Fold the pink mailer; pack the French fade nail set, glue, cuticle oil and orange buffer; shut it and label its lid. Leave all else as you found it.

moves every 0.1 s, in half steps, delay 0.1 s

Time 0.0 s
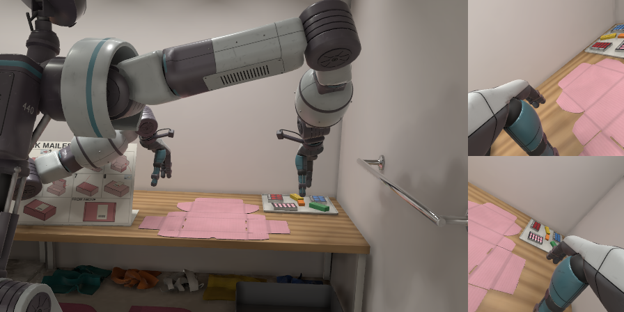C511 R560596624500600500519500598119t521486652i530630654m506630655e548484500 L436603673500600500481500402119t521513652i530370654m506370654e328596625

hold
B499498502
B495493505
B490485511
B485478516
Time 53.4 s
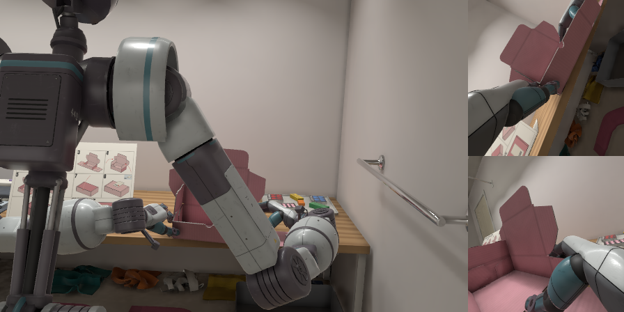C511 R517630622414551506482459590083t536509653i529616654m506609654e528617494 L438629594470575559452542423029t590393607i543350642m508338648e329620555

L501492513536510509500i502496497
L503494512536514509500i503494496
L503494517531518509500t496496499
L505490520526524512500t495496499i504494496
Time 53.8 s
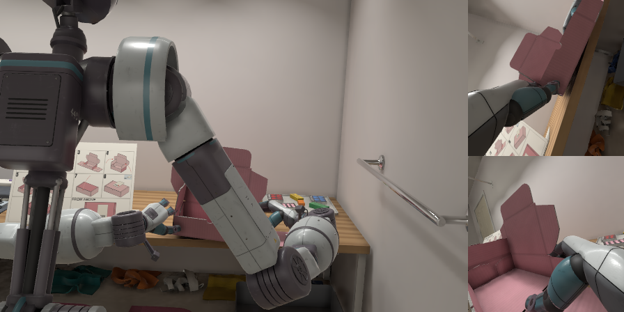C511 R517629622414550506482459590083t536510653i529616654m506609654e528617494 L438627597471558576446556437029t590394606i541350642m508338648e325621553

L507488524520530514500i505494496
L510486524518532515500t497498501i507493495e450452549
L510484524517534516500t496498501i508491494e452446552
L513484525513534518500t496498502i509488492e454444551
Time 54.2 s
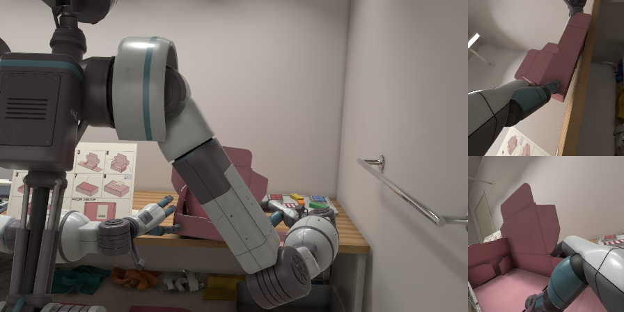C511 R517629622414550506482459590083t536510653i529616654m506609654e528617494 L438624602483543589432560458026t591393605i537354644m508338648e315613560

L517484525507532524500t495498502i511485490e463442551
L522482524502532527500t495499503i515483488e471440553
L527482521501532528500i518479486e475438555
L528484518498532532500t496500503i521476484e482434558
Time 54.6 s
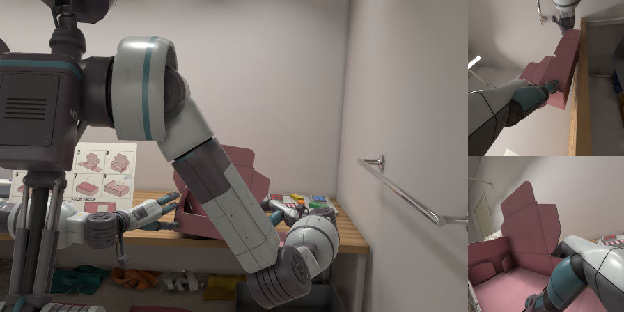C511 R518629622414550506482460590083t536510653i529616654m506609654e529616494 L439620608500536593418554479021t589391606i533361646m508338648e304600570

L529484517495528534500i523471482e494432562
L533486515490524537500i524467479
L537492510485518540500i526464476
L533492508481512542500i520475478
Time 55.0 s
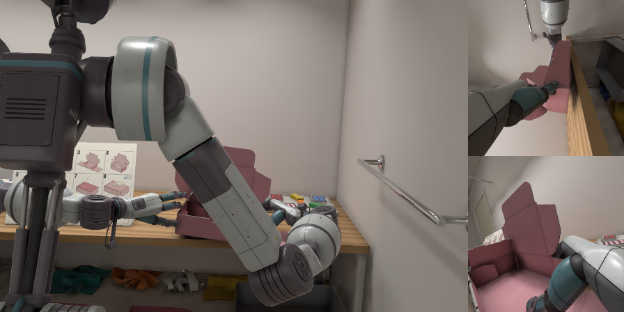C511 R518629622414551504480461590086t532507653i528616654m506609654e530616495 L442616611511540591408538494027t588393609i540353643m508338648e300587580

L519492507480510540500t499499499i511494492e540424576
L512492509478510537500t500500499i505501500e540418574
L511494510476506533500t502501499i500506506e545424566
L511498507475502532500t503501499i496509509
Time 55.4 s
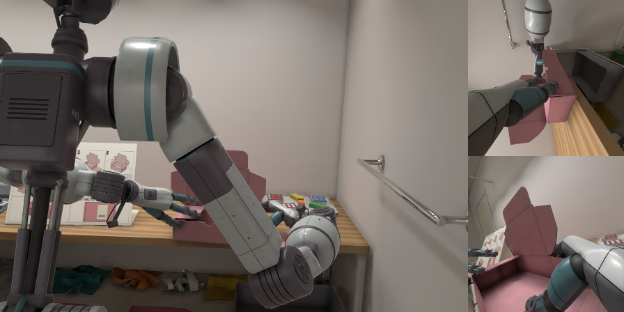C511 R517630622414551505481460590085t535508653i529617654m506609654e529616494 L448615613506553585401511500037t585391608i560329623m508338648e308573595

L510504508472498531500i494512511
L508508509468492529500i493513511
L504512507468488524500i492515511
L501514502467486523500i493514509e549468526
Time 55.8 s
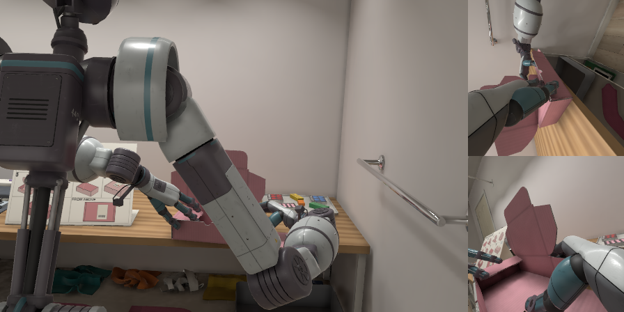C511 R517630622414551505482460590085t536508653i529617654m506609654e528617494 L449616613492568573401489500033t588392607i554338632m508338648e318561605

L499516498469482522500i495512507e547474523
L498514497470480520500i495509506
L492514495472478519500i495507505
L492508495475474517500i495504503
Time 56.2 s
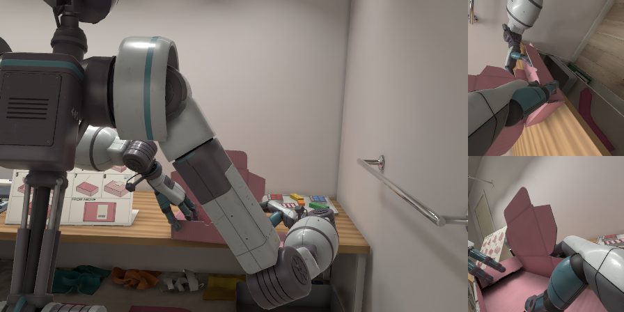C511 R517630622414551506482459590085t536508653i529617654m506609654e528617494 L448619612474580555404473493027t588392607i545350641m508338648e328556610

L492508495479474515500
L492506495483480515500
L495504499489488509500i499502501
Li500501501
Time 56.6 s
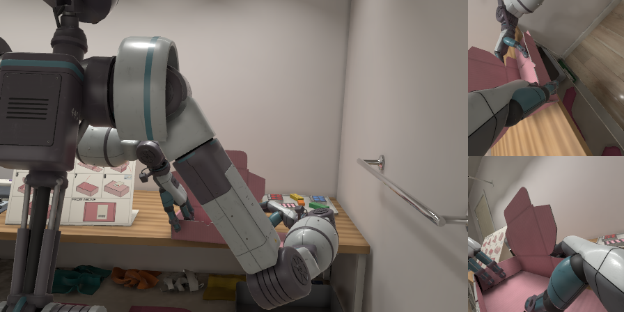C511 R517630622414551506482459590085t536508653i529617654m506609654e528617494 L446621610457583536410461482027t588392607i541351642m508338648e334556611

hold
Li501500500
L499502505501500502500i502500500
L497502523499504505500
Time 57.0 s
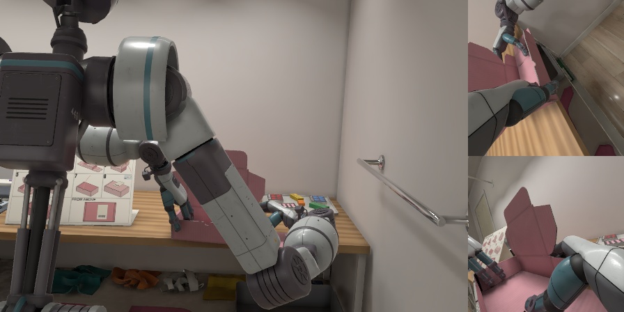C511 R517630622414551505482459590085t536508653i529617654m506609654e528617494 L445621609456583534410460481027t588392607i541351642m508338648e335556612

L493500539495506510500i502500500
L487498541495506510500
L480500529
L475506517499500503500m500500501e482488502
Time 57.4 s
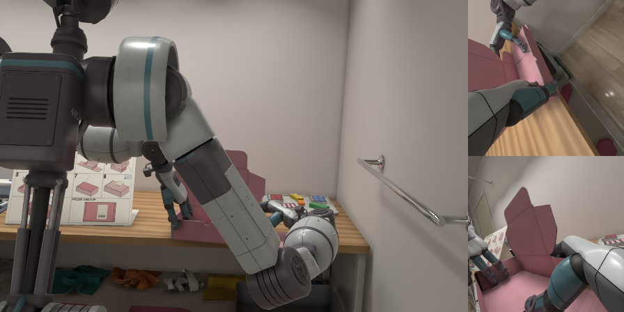C511 R517630622414551506482459590085t536508653i529617654m506609654e528617493 L444620615453582533412455486028t588392607i544348641m508338648e335554612

L476512510i498503502m500502502e481494500
L481524507i498505503
L487532506500498504500i498507504m500507504
L490530506i498509505m500508505
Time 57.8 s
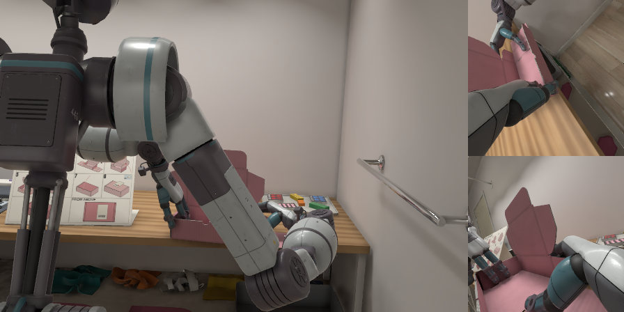C511 R516630622414550507483459590084t537509653i529617654m506609654e527618493 L441621616455583534411456487033t588392607i544343638m507333646e331553612

L490522506i499510506m501510506
Li499511506m501511506
Li500512507m501511506
L488516507i500512507m501512507
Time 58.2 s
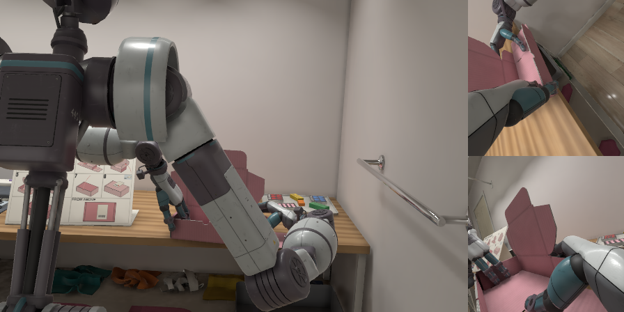C511 R516630622414550507483459590084t537509653i529618654m506609654e527618493 L441623616457583534410458487033t588392607i542344638m507333646e329554611

L485516514495498515500i500512507
L484518519491500515500i500512507m502512507
L481520523489500516500i500513507
L480522524489500516500m502513507
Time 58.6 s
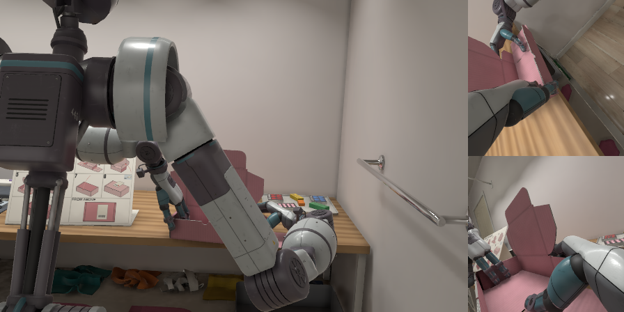C511 R516630622414550507483459590084t537510653i529618654m506609654e527618493 L441623618457584532410458490031t588392607i543345639m507335647e329554611

Li499514508
Li499514508m501514507
Li498515508
Lm501514507
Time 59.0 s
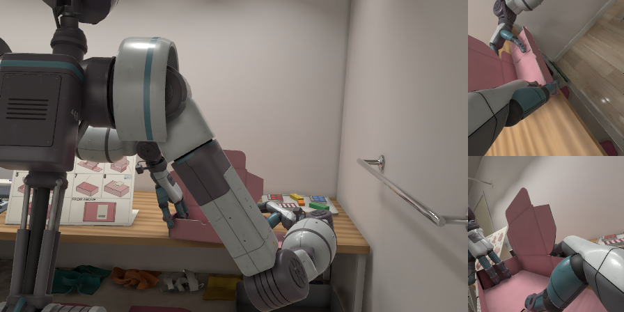C511 R515630622414550507483459589083t537511653i529618654m506609654e527618493 L441623619458586529410458494031t589392607i544346639m508336647e328554611

Li498515508m501514507
R499512503503498498500 L480520510
R479512504503494498500 L459522502502492518500i498515508m501514508
R454512505503490498500 L435522493500488519500t499499500i498515507
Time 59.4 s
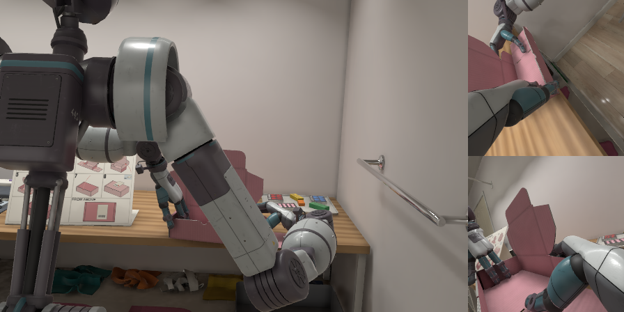C511 R515630622414550507483459590082t537511653i529618654m506609654e527618493 L441623619458586529410458494029t589392607i543348640m507337648e328554611

R436510506505488497500 L418522485499486517500
R430510508505488497500 L411522481499484517500m503514507e459492490
R429512506503486498500 L413520480500486519500
R430512508503486498500e487508513 L415520479498486520500i501513506m504514507
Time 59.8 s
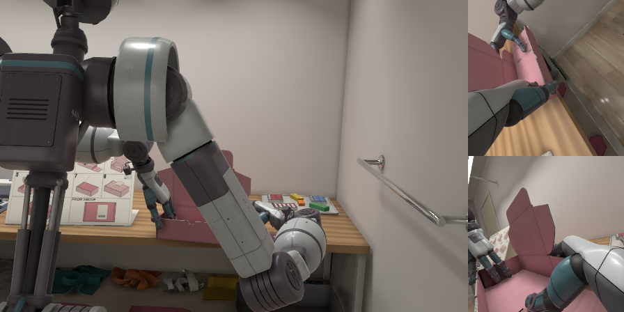C511 R503630622413550502478458588082t537512653i530618654m506609654e524620494 L429623616456586526410458488028t589392607i541349641m506338649e316554608

R430512508503488498500e487506513 L416520478495486519500
R429512506503488498500 L416520478494486518500i501512506
R431512507503488498500 L418520477494486518500
R438512505506490499500 L425520480495488519500i501511505m504514506
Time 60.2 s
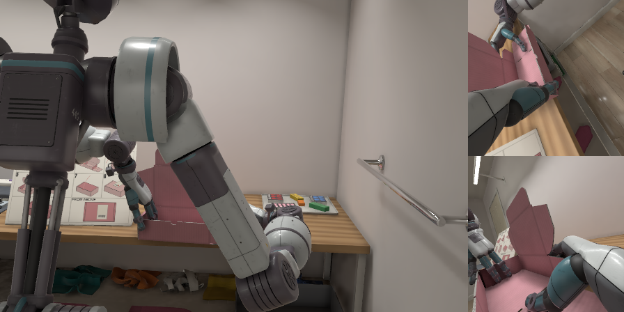C511 R489630623413550495471459586081t537512653i530617654m506609654e521621496 L415623611454586523411458480027t589392607i542350642m507338649e303553602

R461512505506492499500 L448520487
R486512504 L469522495494496518500i501510505
Li501509505
Li501508504m504512506
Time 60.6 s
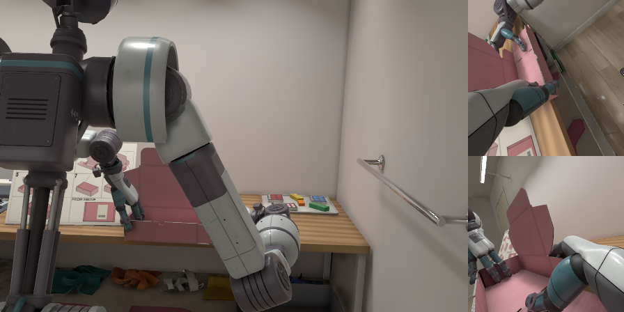C511 R480630623414550491467458585080t537512653i530616654m506609654e519623498 L406623608453586521412458476026t589392607i542351642m507339649e296553598

R501510502 L487520501
R501494502502500499500 L493520500i502508504
R504478502499502498500 L498520501i502507503
R507480503490506499500 L497522499m505511506
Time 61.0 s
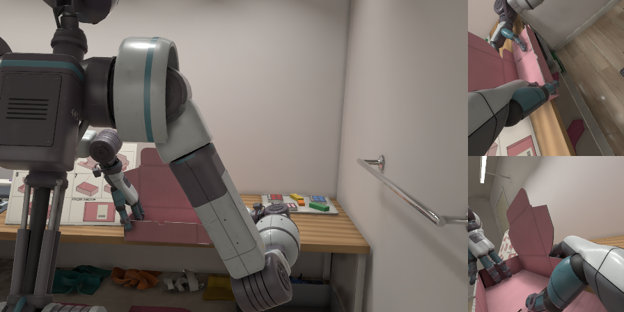C511 R480629623414550491467459585081t534511654i529615654m506609654e519623498 L406623608453586521413458476026t589392607i543352642m507340649e296553598

R507492503479512501500 L493522500i501503502m505508505
R505502504472516501500t498498500m500502500 Lt499499499i501501501
R506504506472516501500t499496500i500501500m500504500 Li501500500m505505503
R510504505475516501500 Li500499499m505505502
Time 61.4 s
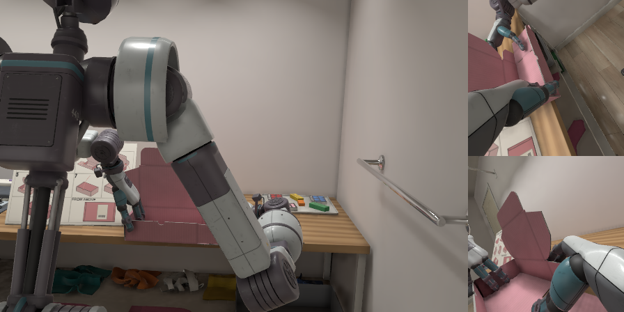C511 R481627624413549491474471592084t522506653i530611654m506610654e523620495 L407623608453585522413458476023t589392607i544354644m507342652e297553598

Rt500498500 Li500499499m505504502
R504502502 Li499498499m505503501
Li499497499m505502501
R499502503 L499502503500500500500t500501501i499497498
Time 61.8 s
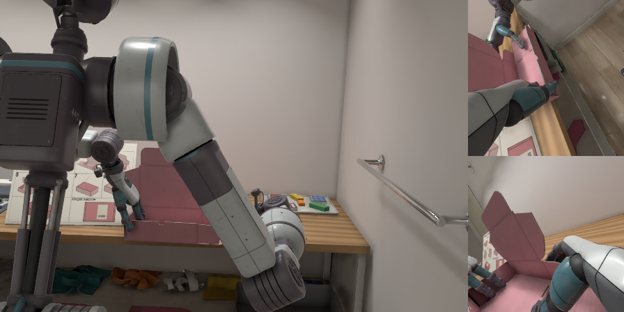C511 R482627624412547492481481596090t521503653i530613654m506613654e525619493 L407623608453585522413458476024t588391606i544352643m507342651e297553598

Lm505502501
Li500498499m502500500
hold
Lm500499499
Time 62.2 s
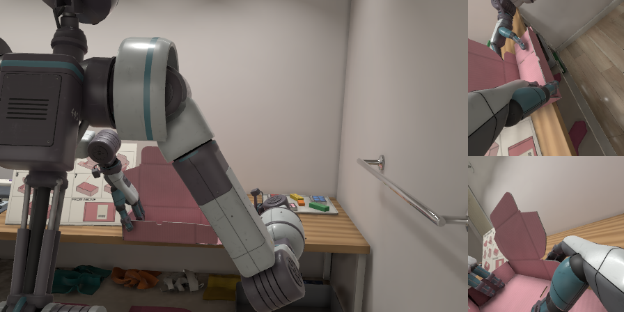C511 R482627625412547492481481596090t521503653i530613654m506613654e525619493 L407623608455586522412460476027t589393607i543349641m512342651e296553598

Lm499499499
R503502501494504501500 L497510499496498509500t500499500m498498499
R512500500485510502500 L492520498493496519500m497498499
R539496499483518503500 L492524498491496520500
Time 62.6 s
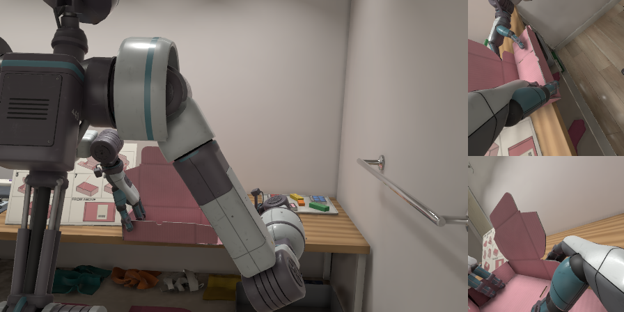C511 R482627624412547492482482597090t521503653i530613654m506613654e525619493 L407623608452585522413457476028t589393607i543348641m511339649e297553599

R574490502486526504500 L491526501m499500501
R578468497496528505500
R559440485509524506500
R537428475516518504500
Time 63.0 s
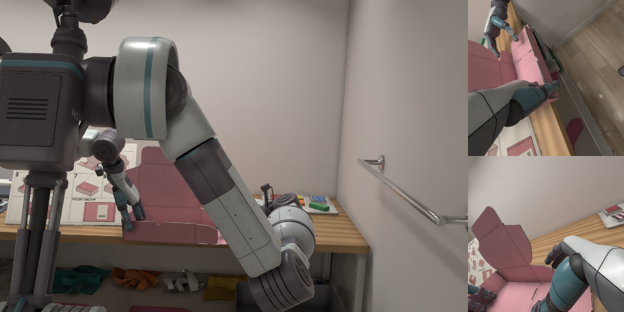C511 R494623624410544502498491600090t521503653i530613654m506613654e529616486 L407623607451585521413456477028t589392607i543348641m507338649e298553599

R522432475516514504500
R512452485511508503500
R504480495
R500498504501500502500 Lm502501500
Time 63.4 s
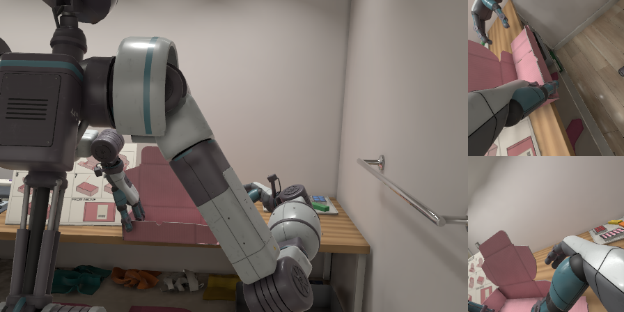C511 R500609619410541517509480598090t521503653i530613654m506613654e526616477 L407623607452585521413456476028t589392607i543348641m507338649e297553599

hold
Lm503500500
Lt501501500
Rt501500500i500502500
Rt517509502i502515498m500507501 Lt500500499m503501501
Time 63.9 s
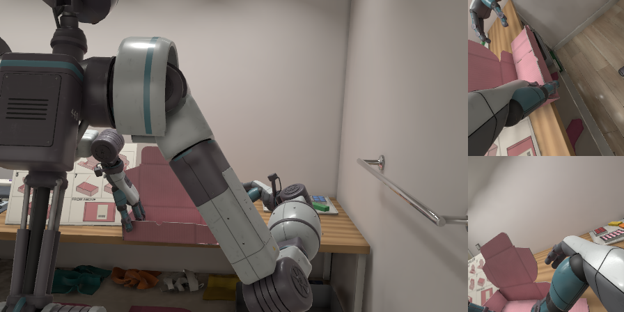C511 R500608619410540517509480597090t521503653i530613654m506613654e526616476 L407623607452585521413456476029t589392607i543348641m507338648e297553599

Rt553540494i507538488m500530499 Lt499500500
Rt566574473i513551475m501552489 L493524504
Rt545589455i514545470m502566469
Rt515568458i509526477m502546471
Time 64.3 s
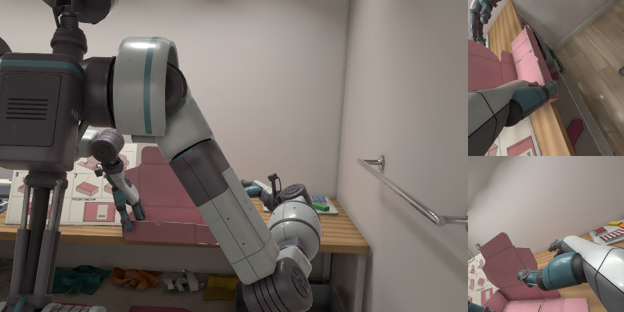C511 R500608619410540517509480597082t586556640i540660637m506657649e526616477 L407623607452585521413456476029t589392607i543348641m508338649e297553599

Rt500531478i505514484m501523480
Rt495511493i502507491m500508491
Rt496503500m500504495
R502504503501498497500t498503499
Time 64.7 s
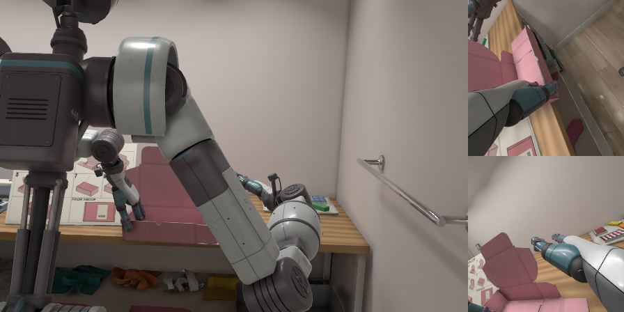C511 R500608619410540517509480597061t590605608i547680616m508693622e526616477 L407623607452585521413456476029t589392607i543348641m508338649e297553599

R508504509504492491500 Lm503501501
R514506515508484483500
R519508519510478478500
R521512520510476475500
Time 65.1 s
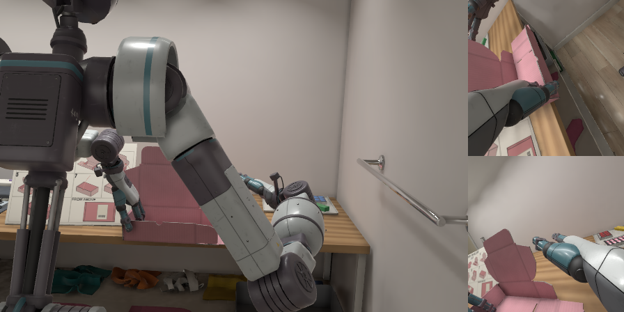C511 R502609621413547512500475597060t589608607i547681615m508694620e528615480 L407623607452585521413456476029t589392607i543348641m508338649e297553599

R521510520511478472500
R520510518511478472500
R519508519512476474500
R521508520512476474500
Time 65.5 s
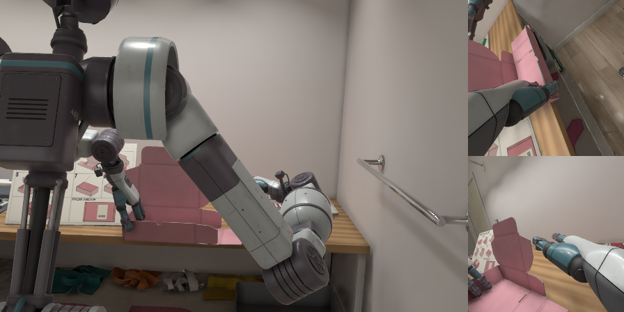C511 R507612623422563503478469593060t589608607i547681615m508694620e536611490 L407623607452585521413456476029t589392607i543348641m508338649e297553599

R519510519511476472500
R519510519511478472500
R519510519510478475500
R518510517510476475500
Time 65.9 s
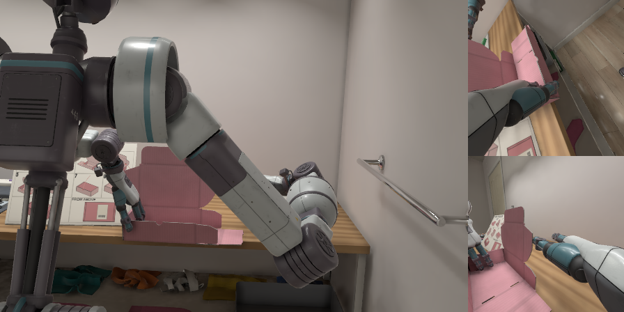C511 R511614626436577497457467584060t589608607i547681615m508694620e543605499 L407623607452585521413456476029t589392607i543348641m508338649e297553599

R519510516511476472500
R518510517511478472500
R518510517512478474500
R518512517512476474500
